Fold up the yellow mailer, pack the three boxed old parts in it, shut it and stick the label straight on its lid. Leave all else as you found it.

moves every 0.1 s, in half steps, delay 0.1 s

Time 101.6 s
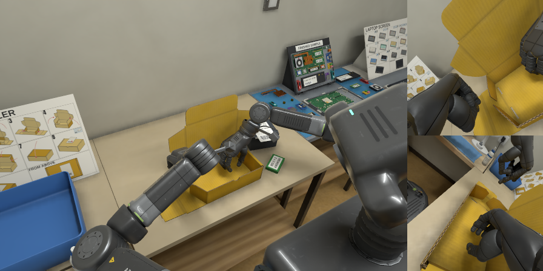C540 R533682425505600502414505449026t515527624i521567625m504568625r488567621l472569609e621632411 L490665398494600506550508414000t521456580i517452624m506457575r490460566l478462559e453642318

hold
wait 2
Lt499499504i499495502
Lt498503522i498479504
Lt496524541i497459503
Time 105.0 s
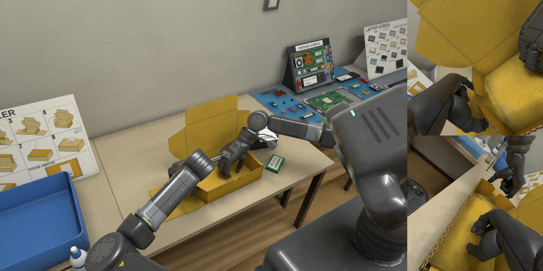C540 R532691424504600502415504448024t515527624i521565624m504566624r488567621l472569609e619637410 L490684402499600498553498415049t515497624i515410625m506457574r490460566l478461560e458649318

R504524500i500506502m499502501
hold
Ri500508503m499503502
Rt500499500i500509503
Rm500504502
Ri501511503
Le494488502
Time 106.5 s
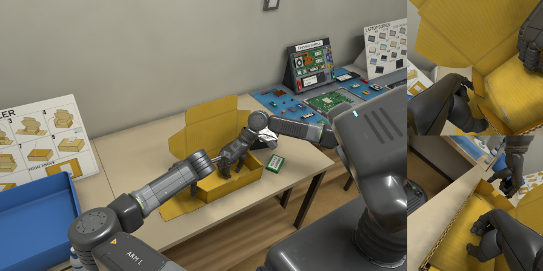C540 R532691425503600501415503448025t515526624i521565625m504567625r488567621l472569609e619637409 L490684402499600498553498415049t515497624i515410625m506457574r490460566l478461560e451625323

Ri500516502m500505502 Le502430516
Le504450512
Ri500516502
hold
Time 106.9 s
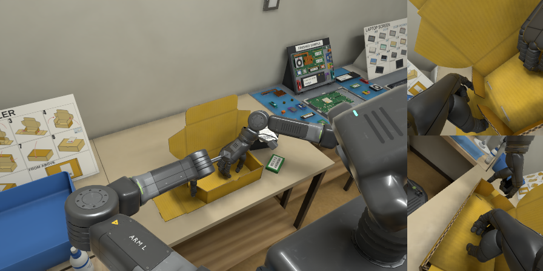C540 R532691425503600501415503448027t515526624i521566625m504568625r488567621l472569609e619637409 L490684402499600498553498415049t515497624i515410625m506457574r490460566l478461560e451616325

hold
L516500512
Ri499516502m500503502 L534500522t500503500i500497500
L544500528t500508500i500492500
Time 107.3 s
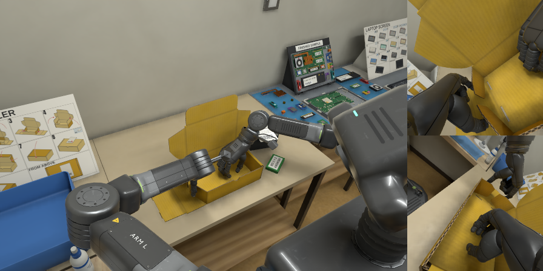C540 R532691425503600502415503448027t515526624i521566625m504568625r488567621l472569609e619637409 L492684404500600498553498415049t515497624i515410625m506457574r490460566l478461560e454616328

Ri499517503 L542500526t500512500i500488499
L536500522t500512499i500489498e528498530
L528500518t501509498i500492498
R502528498502500496500i499518502m500503502 L526498518t503506498i501495499
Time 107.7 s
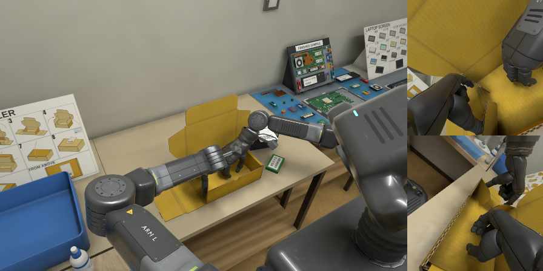C540 R532691425503600501415503448027t515526624i521566625m504568625r488567621l472569609e619637409 L500684408499600497553498415065t513507624i515399624m506457574r490460566l478461560e458616333

L526498516t504505498i501498499
R502526498m500502502 L526500516t505503499i502501501
Ri499519502 L524500516t504501499i502503501
L524500516t503498500i501504501
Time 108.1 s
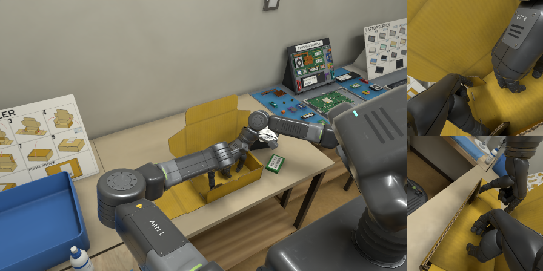C540 R532691425502600501415503447027t515526624i521566626m504568626r488567621l472569609e619637409 L505684411499600497553498415070t515512622i515396624m506457574r490460566l478461560e463617337

L522500514t503497501i501504501
L512500508t503495502i501502501
L504500504t500495502i500502501
Ri500516501m500502501 L498500502t499496501i500503501
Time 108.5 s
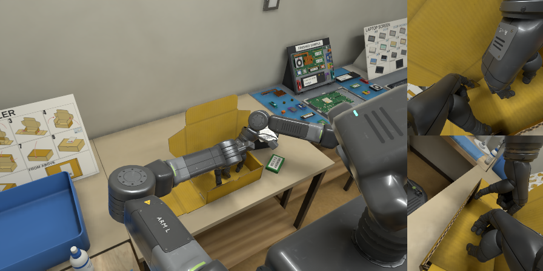C540 R532691425502600501415503447028t515526624i521568626m504568626r488567621l472569609e620637409 L510684414499600497553498415064t518508623i516401626m506457574r490460566l478461560e466618340

L496496500t498498500i500502500
Rm500501500 L488472494t498500500
Ri500515501 L480446490i500499499e480462486
L474430486t498501500
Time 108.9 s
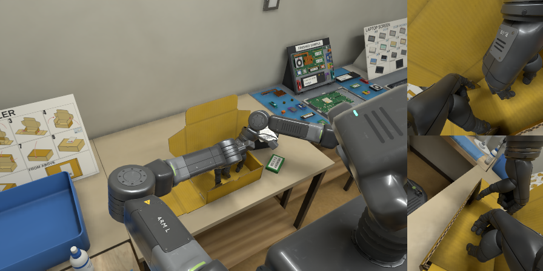C540 R532691425502600501415503447028t515526624i521569626m504568626r488567621l472569609e620637409 L509680413499600498553498415058t517504625i516405626m506457574r490460566l478461560e464614339

Ri500514502 L474432484t498495501i499502500
Rm499500501 L474450484496500498500t499492500i499506500
Ri500514502 L476470486492500496500t500490495i499511492
Ri500513502 L476490486490500494500t500492492i500509490
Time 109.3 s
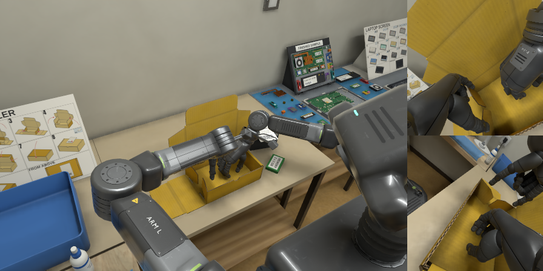C540 R532691425502600501415503447028t515526624i521569625m504568626r488567621l472569609e619637409 L504668410500600496553497415051t515498625i515409626m506457574r490460566l478461560e460608335

Ri501513502 L474500486490500494500t500491486i500506489
L474508486490500494500t500497494i500503492
L474510486492502494500t500496495i500501498
L476510488494510494500t500495498i501506498m500500499r500500499l501500499
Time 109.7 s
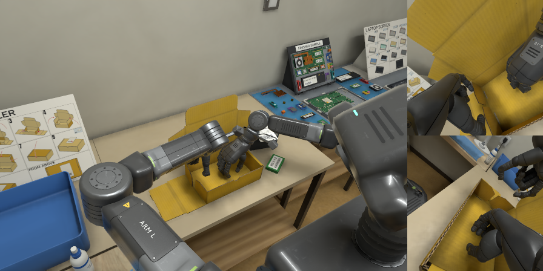C540 R532691425502600501415503447027t515526624i521568625m504567625r488567621l472569609e619637409 L500668407504599490552490415037t515489614i515418614m506457574r490460566l478461560e457608332

Rm500501500 L476510488496518494500t499498497i500501498m500499500r500500501l501500500e478500476
Ri500513502 L478512488498526494500t500500498m500499500r500500501
L476512488500532496500t500502498m500500501r500500501
Ri500512502 L478512486500534496500
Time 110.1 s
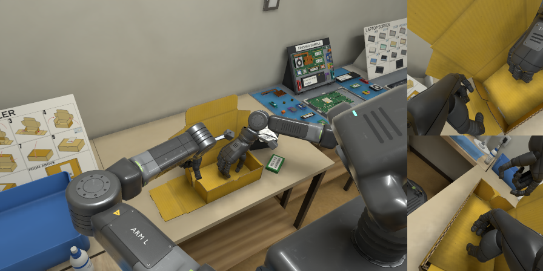C540 R532691425502600501415503448027t515526624i521568625m504567625r488567621l472569609e619637409 L495671404506599486542485410033t515486611i515420611m506456574r490460566l479461560e453609327

L478514486502536496500r500500499
Rm501500500 L478514488504536496500
L478514488504534498500
Ri500512502 L478514488504534498500
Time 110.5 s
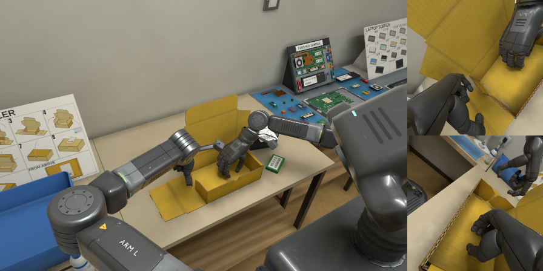C540 R532691425502600501415503448027t515526624i521568625m504568625r488567621l472569609e619637409 L491673402505599486517486403035t515487610i515419611m506456575r490460566l479461560e447612320

L478514488506534498500
L478514488508534498500
Ri500512502 L478514488508534498500e484508466
L478514488508534498500e486508468
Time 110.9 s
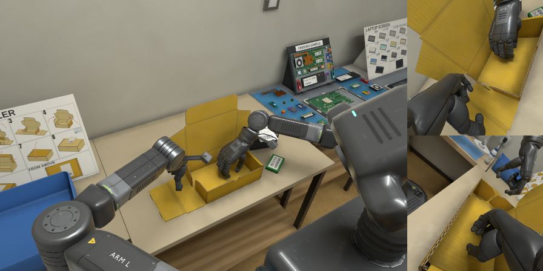C540 R532691425502600501415503448027t515526624i521568625m505568625r488567621l472569609e619637409 L486676399503599489493490401035t515487610i515419611m506456575r490460566l479461560e443615313

L478514488510536496500e486512468
L480516486512536496500
Ri500512502 L478516488512534496500
L478516488512534496500
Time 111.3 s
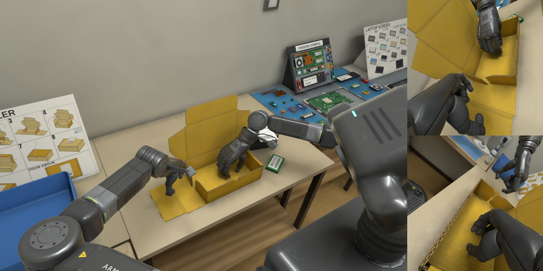C540 R532691425502600501415503448027t515526624i521568625m505568625r488567621l472569609e619637409 L482679397504600496468497405035t515487610i515419611m506456575r490460566l479461560e441617306

L478516488514534496500
L478516488514536494500
L476516488514536494500
L478516488516534492500
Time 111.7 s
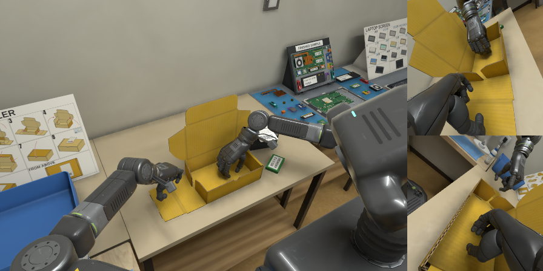C540 R532691425502600501415503448027t515526624i521568625m505568625r488567621l472569609e619637409 L478683394507600504447507416035t515487610i515419611m506456575r490460566l479461560e439623300

L478516488516534492500
Ri500511502 L476518488516536490500
L478518490514534490500
L480518490514532490500
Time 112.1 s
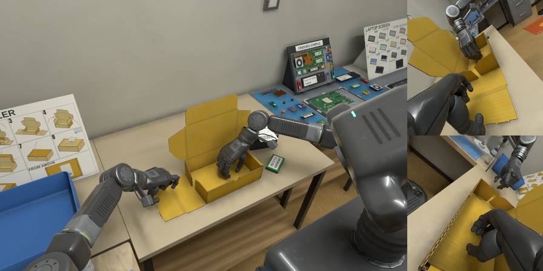C540 R532691425502600501415503448027t515526624i521567625m505567625r488567621l472569609e619637409 L473686392516598513427521435035t515487610i515419611m506456575r490460566l479461560e441633297

L482518492512528492500
L490524496508518494500e510516512
L498528502
L502522502
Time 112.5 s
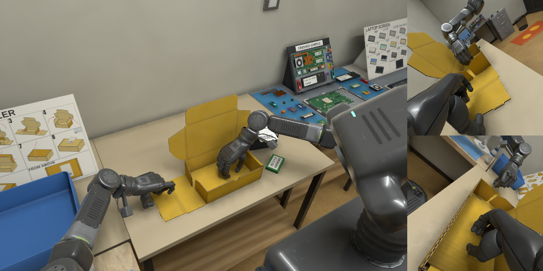C540 R532691425502600501415503448027t515526624i521567625m505567625r488567621l472569609e619637409 L470691390524595517419530450035t515487610i515419611m506456575r490460566l479461560e443637299

hold
R506528498
hold
Rm499500500
hold
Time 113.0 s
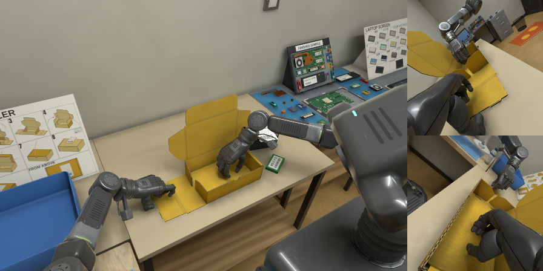C540 R532691425502600501415503448027t515526624i521567625m504567625r488567621l472569609e619637409 L470693390524596517419529450035t515487610i515419611m506456575r490460566l479461560e443638299

hold
Ri500512502 L500500504
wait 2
Ri500513502
Ri500513503
hold
L504498502
L508500506
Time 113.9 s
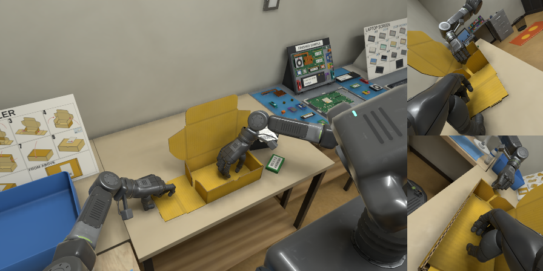C540 R532691425502600501415502448026t515526624i521566626m504567625r488567621l472569609e619637409 L470693391524596517419529450035t515487610i515419611m506456575r490460566l479461560e443638299

L512500510
L516500512
Ri501514501 L516500510
L516500510
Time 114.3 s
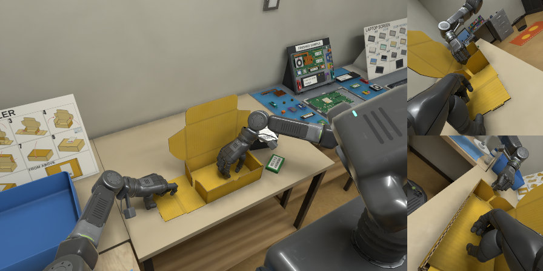C540 R532691425502600501415502448026t515526624i521566626m504567625r488567621l472569609e619637409 L472693392524596517419529449036t515489610i515419611m506456575r490460566l479461560e443638300

Ri501515501 L514500508500502500500t499497500
L510502506
Ri500516503 L510502504t499495499
hold
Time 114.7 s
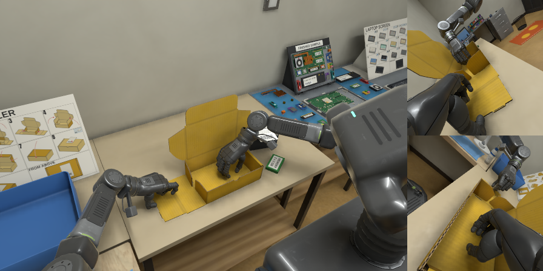C540 R531691425502600502415503448026t515526624i521566625m504567625r488567621l472569609e619637409 L472692392523596517418528450037t516490611i515419611m506456575r490460566l479461560e443638301

Rm501500501 Lt498494498
Ri500516502
Lt499494498
Ri501517502 L512500506t499493498
L512488506
L514474508
L518466510t499492498
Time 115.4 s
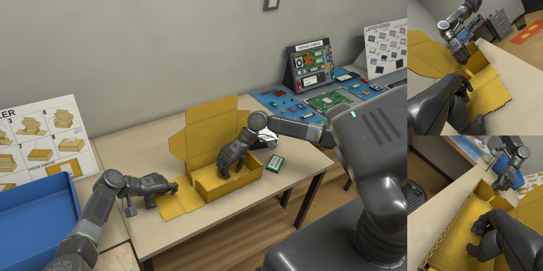C540 R531691425502600502415503448026t515526624i521566625m505567625r488567621l472569609e620637409 L472691392523596516418528449037t516489611i515419611m506456575r490460566l479461560e443637300

Rm499501500 L522466512
Ri500518502 L524466512
L524468512t499491497
L524472512
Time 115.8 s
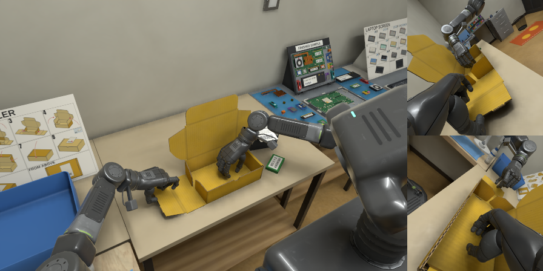C540 R532691425502600502415503448026t515526624i521566625m504567625r488567621l472569609e620637409 L474685393523596517418528449036t516489610i515419611m506456575r490460566l479461560e442635300

L524476514
L524478514
L520480512
L512488508t499499501
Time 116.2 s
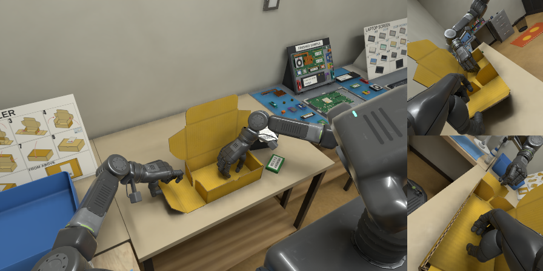C540 R532691425502600502415503448028t515526624i521568625m504568625r488567621l472569609e620637409 L477679395523596517418528450031t515483608i515419611m506456575r490460566l479461560e442633302

Rm500499501 Lt500504502
Ri500516503 Lt500506502
hold
Rm500499500 L500500500
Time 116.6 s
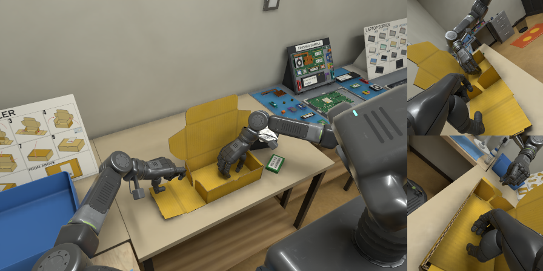C540 R532691425502600501415503448027t515526624i521567626m504568626r488567621l472569609e620637409 L479678396524596517418529450033t515485610i515419611m506456575r490460566l479461560e442633303

Ri501517502 L488510492
R504528498 L468532478
L458550472
Ri501516501 L464558476
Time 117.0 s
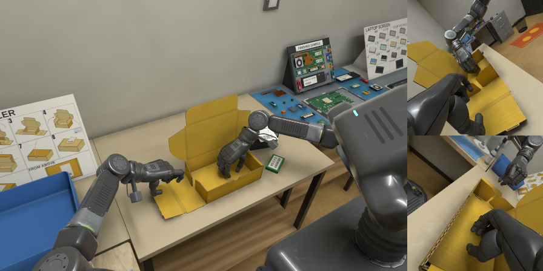C540 R532691425502600501415502448027t515526624i521567626m504567625r488567621l472569609e619637409 L475682393524596517418529450034t515487610i515419611m506456575r490460566l479461560e442635299

L480554488
Ri500517501 L492548496
L506530504e504508508
L518512512
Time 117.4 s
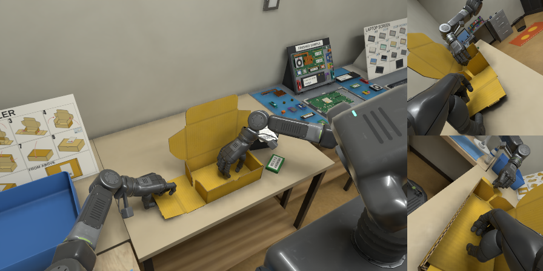C540 R532691425502600501415503448027t515526624i521567626m504567625r488567621l472569609e619637409 L471692391524596517418529450034t515487610i515419611m506456575r490460566l479461560e443639299

L524492516500500498500
L526472516502502490500t501500501
L522454516504502486500
Ri500516501 L522442514506500484500
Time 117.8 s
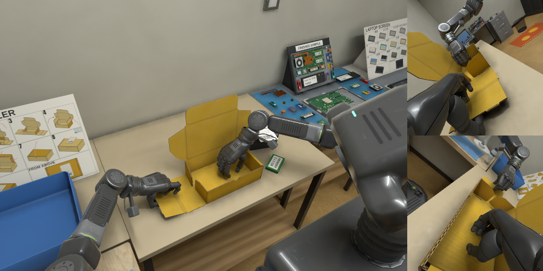C540 R532691425502600501415503448027t515526624i521568625m504567625r488567621l472569609e619637409 L475691393526595517419531451034t515487610i515419611m506456575r490460566l479461560e444639301

L524438516508500484500
Rm500501500 L528440518510500484500
L532444520510500484500t500499499e500494506
L536446522508500486500
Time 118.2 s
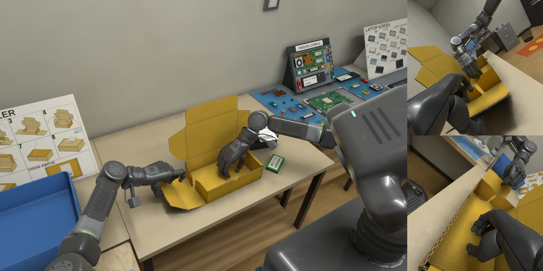C540 R532691425503600501415503448027t515526624i521568624m504567625r488567621l472569609e619637409 L482677397538590523424544453035t516488611i515419611m506456575r490460566l479461560e444639302

R504526498i500515503 L540448524506500488500
L546456528504500492500t499499500
Rm501501501 L548462530504500494500
R504528498m501501501 L552466532
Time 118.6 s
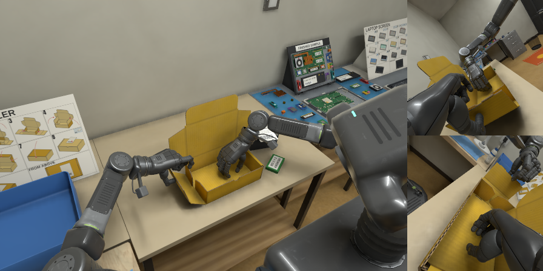C540 R532691425502600501415503448027t515526624i521568625m504567625r488567621l472569609e619637409 L490667402544586527427552455035t515487610i515419611m506456575r490460566l479461560e445638306

L552474532e512490532
L552482532e512488534
L534476522
L506460506
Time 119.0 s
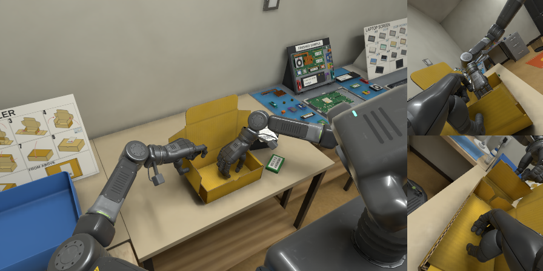C540 R532691425502600501415503448027t515526624i521567625m505567625r488567621l472569609e619637409 L501662408545585527427553456035t515487610i515419611m506456575r490460566l479461560e447635312

Rm500501501 L478442488
L458442472498500502500
Rm499501500 L440460456496500506500e472466458
L428484444494500508500e470472444
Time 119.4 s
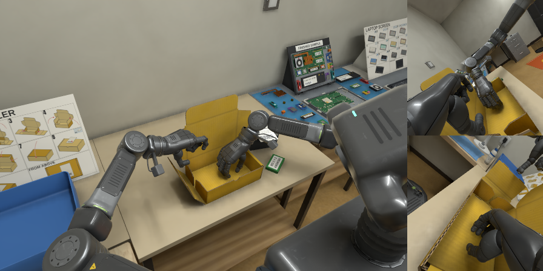C540 R532691425502600501415502447027t515526624i521567625m505567625r488567621l472569609e619637409 L497652406545585527427552456034t515487610i515419611m506456575r490460566l479461560e445631310

L420504438494500510500e472480438
R504528498 L418512434492500512500
Rm500501501 L434508448492500510500
L466504474
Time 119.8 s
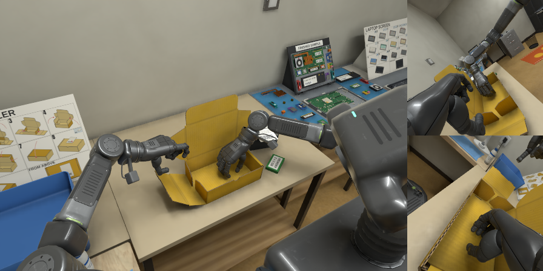C540 R532691425502600501415503448027t515526624i521567625m504568625r488567621l472569609e619638409 L482652393538589524424545453034t515487610i515419611m506456575r490460566l479461560e439627298

hold
hold
hold
hold
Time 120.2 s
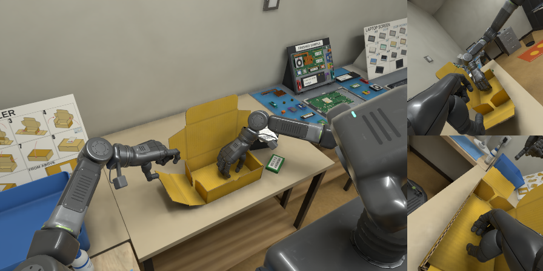C540 R532691425502600501415503448027t515526624i521567625m504567625r488567621l472569609e619637409 L477652390536591522423543453034t515487610i515419611m506456575r490460566l479461560e438626295

hold
Lt500501501i500499502
Lt501505507i500493508m499499511r500500503l500500501
Lt502512512i502483512m498490531r499498526l501503513
Lt500520512i503479511m498461547r496472551l499491537
Lt496519506i504485505m498441538r496448552l495459547
